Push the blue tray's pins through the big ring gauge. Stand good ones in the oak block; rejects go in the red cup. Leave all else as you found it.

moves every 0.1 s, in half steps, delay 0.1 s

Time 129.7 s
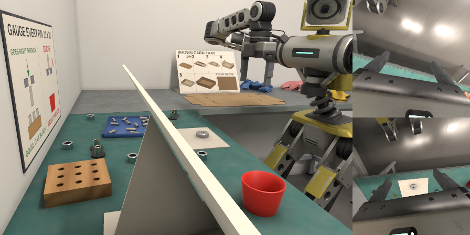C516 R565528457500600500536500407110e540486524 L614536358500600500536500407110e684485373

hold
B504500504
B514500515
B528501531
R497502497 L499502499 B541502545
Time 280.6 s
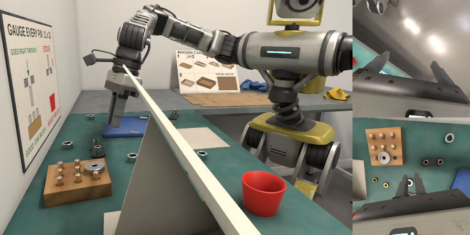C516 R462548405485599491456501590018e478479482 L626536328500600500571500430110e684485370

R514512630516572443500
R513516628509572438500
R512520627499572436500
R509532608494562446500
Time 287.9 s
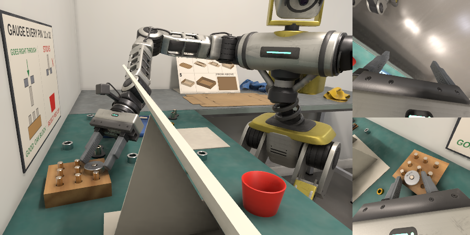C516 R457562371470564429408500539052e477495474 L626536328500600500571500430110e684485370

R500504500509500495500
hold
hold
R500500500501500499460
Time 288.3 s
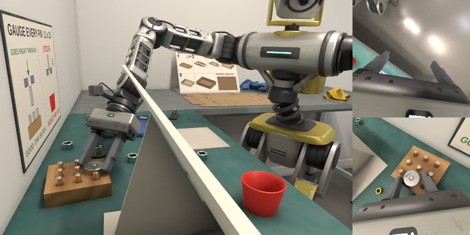C516 R457563370472571435408500539052e479490469 L626536328500600500571500430110e684485370

R500500500501500499460
R500500500500500500460
hold
hold
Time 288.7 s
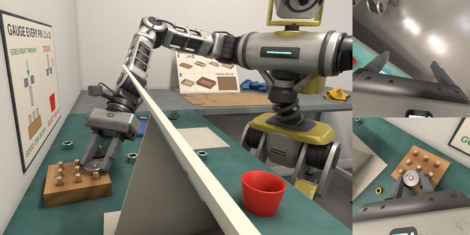C516 R457563370473571435408500539042e479490469 L626536328500600500571500430110e684485370

hold
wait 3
R500486500e495506510
R500474500e493506517
R500466500e496494514
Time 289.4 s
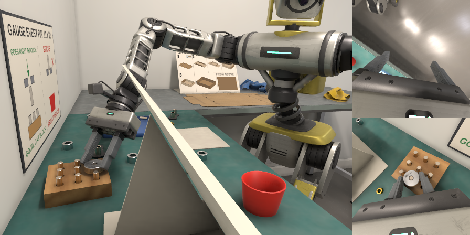C516 R457561370473571435408500539042e478490470 L626536328500600500571500430110e684485370

R500466500e500486508
R501472501
R498482507
R492490518
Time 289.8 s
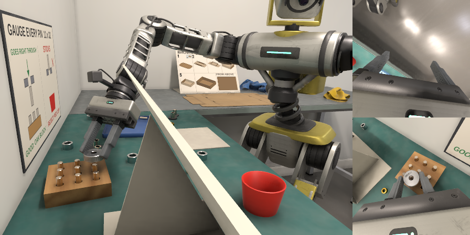C516 R457555371473571435408500539042e478488472 L626536328500600500571500430110e684485370

R489496526e490508528
R487506530e488518535
R487516530e490518528
R492524521e493518517
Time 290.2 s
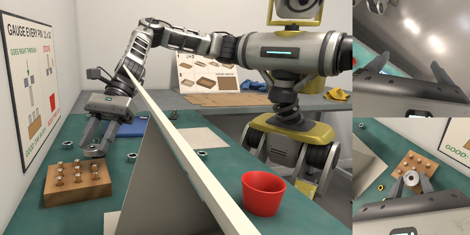C516 R455556376473571435408500539042e476489478 L626536328500600500571500430110e684485370

R495526510e497514503
R498528504e497518494
R500524500e499514496
R500516500
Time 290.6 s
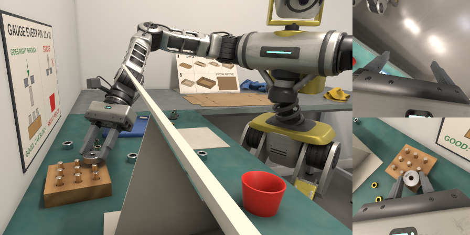C516 R454561378473571435408500539042e475493480 L626536328500600500571500430110e684485370

R500508500
R500502500
hold
hold
R500500500500500500515
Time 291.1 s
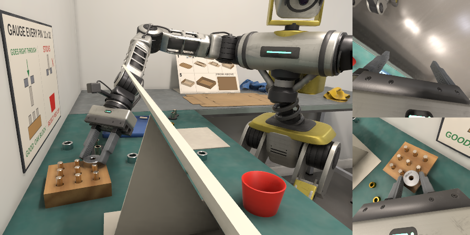C516 R454563378473571435408500539042e475494479 L626536328500600500571500430110e684485370

R500500500500500500510
hold
hold
hold
hold
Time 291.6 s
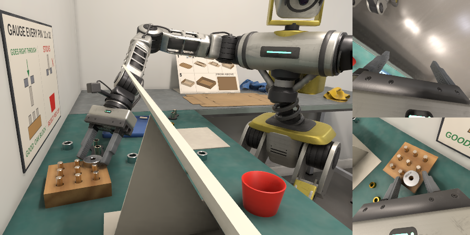C516 R454563378473571435408500539056e475494479 L626536328500600500571500430110e684485370

R501498501
R501488501504504499500
R501474501510508496500
R501452507519518491500
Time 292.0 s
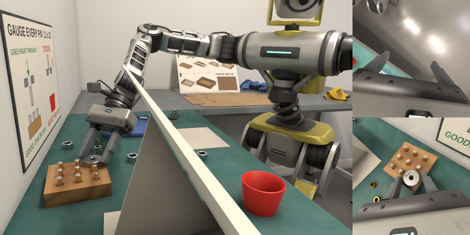C516 R454562379472573437409500541052e476492479 L626536328500600500571500430110e684485370

R503438524526526487466
R512450564529530482500
R516472604528534480500e503456545
R515486624527536479500e501464561
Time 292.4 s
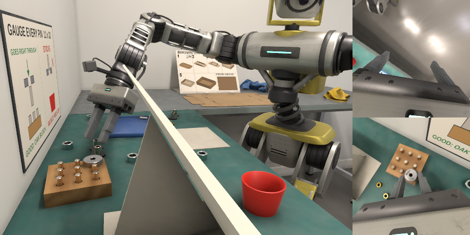C516 R455552385470584454416500555020e477484479 L626536328500600500571500430110e684485370

R517490627524536479500e501474567
R517494627522536477500e500486572
R517496627523538474500e498510575
R516496625523538471500e499520576
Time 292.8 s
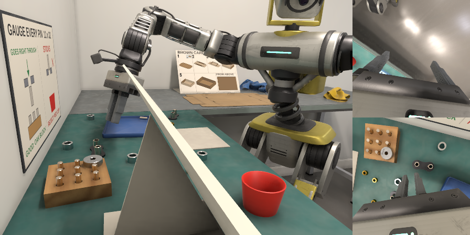C516 R459549415477595480436501577018e477479498 L626536328500600500571500430110e684485370

R515498627521538470500
R515500627519540467500
R516506625517540466500
R516508625515542463500e517546584
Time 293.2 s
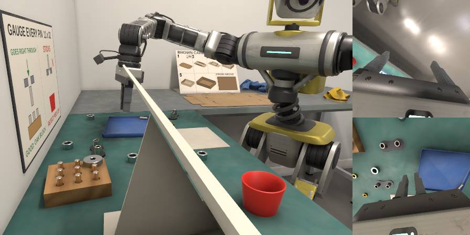C516 R462548442496600498461501592018e479484515 L626536328500600500571500430110e684485370

R515510624512542462500
R513512625508542461500
R512514624506544459500
R512516624502544458500
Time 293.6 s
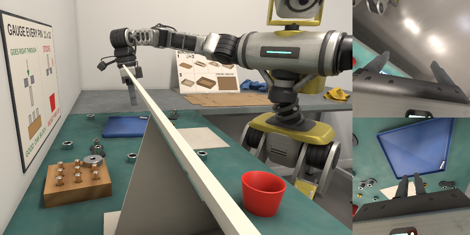C516 R465550465521598502487501599018e483493529 L626536328500600500571500430110e684485370

R512520618501542459500
R509538591500532470500
R504556558500520482500
R501552528
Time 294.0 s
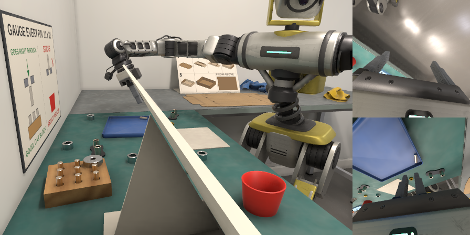C516 R468556489547588491517500598018e494504545 L626536329500600500571500430110e684485371

R501536510500502497500
R500518500
R500506500
R499502501
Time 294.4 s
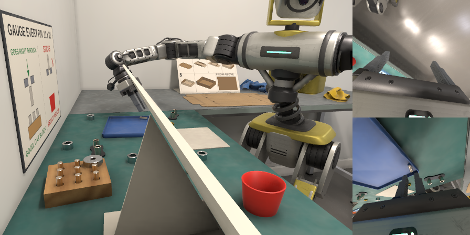C516 R468563491549586490519500598018e494504545 L626536328500600500571500430110e684485370

hold
R501502499500502500482
R511514498
R518526500
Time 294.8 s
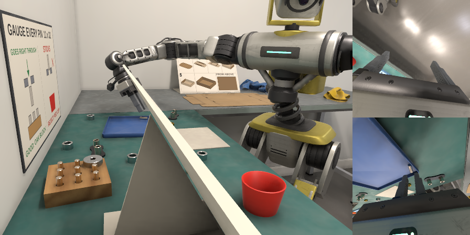C516 R468563491549586490520500598001e494504545 L626536328500600500571500430110e684485370

R514526501
R506520500
R500512500
R499506499
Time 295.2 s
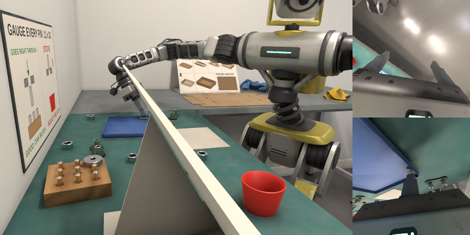C516 R471568491549586490520500598000e495505546 L626536328500600500571500430110e684485370

R499504493
R496504487
R495504483
R495504483
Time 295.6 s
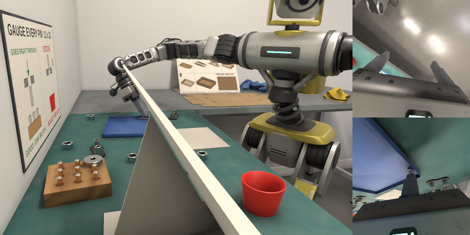C516 R470568489549586490520500598000e493504544 L626536328500600500571500430110e684485370

hold
R500500497
R500490500
R499480501501500501518
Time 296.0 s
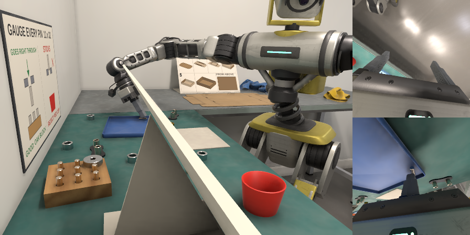C516 R470568488549586490520500598000e492503543 L626536328500600500571500430110e684485370

R491474511
R486476518500500500500
R488486514
hold
